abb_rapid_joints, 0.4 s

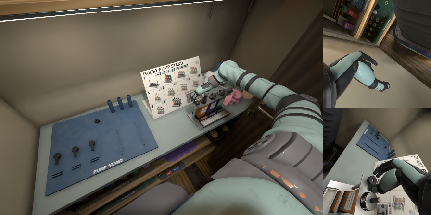R joints 11 76 -13 79 137 -85 -50, 395 -485 988, 1 0 -100, 45 89 0, 31, tips 13 18 105, 20 61 106, 6 61 106. L joints -38 8 -3 86 10 -45 1, 24 325 612, -48 23 -85, -86 5 50, 39, tips 13 -4 104, 12 -75 105, 6 -36 62. Torso joints 353. Base. Head -31 46. Camera 74 -45 1483, 57 -36 -74, -52 -85 1
T_ROB_R: MoveAbsJ [11.3,75.7,-12.5,79.5,137.2,-84.8,-50.2], vmax, fine, tool0;
T_ROB_R: g_MoveTo 31.2;
T_ROB_R: Set_thumb [12.7,17.5,104.7];
T_ROB_R: Set_index [20.1,61.3,105.7];
T_ROB_R: Set_middle [5.7,61.4,105.6];
T_ROB_L: MoveAbsJ [-37.9,7.6,-3.4,85.5,9.9,-44.6,0.8], vmax, fine, tool0;
T_ROB_L: g_MoveTo 39.0;
T_ROB_L: Set_thumb [13.1,-4.0,104.1];
T_ROB_L: Set_index [12.3,-75.1,105.2];
T_ROB_L: Set_middle [5.5,-36.3,62.1];
Set_torso [353.2];
Set_base [0.0,0.0,0.0];
Set_head [-31.4,46.0];

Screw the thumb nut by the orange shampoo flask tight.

T_ROB_R: MoveAbsJ [36.2,66.9,-28.7,58.9,154.1,-134.2,-70.3], vmax, fine, tool0;
T_ROB_R: g_MoveTo 31.7;
T_ROB_R: Set_thumb [12.8,17.6,104.8];
T_ROB_R: Set_index [20.1,60.5,105.7];
T_ROB_R: Set_middle [5.7,61.3,105.5];
T_ROB_L: MoveAbsJ [-38.0,7.6,-3.4,85.5,9.9,-44.5,0.8], vmax, fine, tool0;
T_ROB_L: g_MoveTo 39.2;
T_ROB_L: Set_index [12.3,-75.2,105.2];
Set_base [0.1,0.0,0.0];
